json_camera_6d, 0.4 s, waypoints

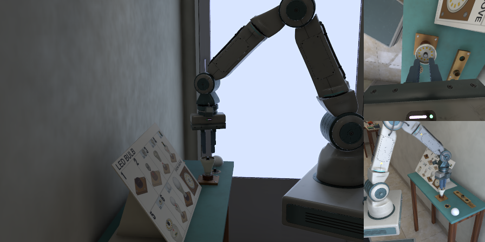R 88 95 1411, 3 98 22, -100 5 -8, 18. Camera 1276, -3 -97 -22
{"arm": {"position": [0.088, 0.095, 1.411], "rotation": [0.085, 0.214, -0.973, -0.996, 0.049, -0.076], "gripper": 0.018}}

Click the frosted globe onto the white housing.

{"arm": {"position": [0.121, 0.085, 1.545], "rotation": [0.085, 0.213, -0.973, -0.996, 0.049, -0.076], "gripper": 0.067}}
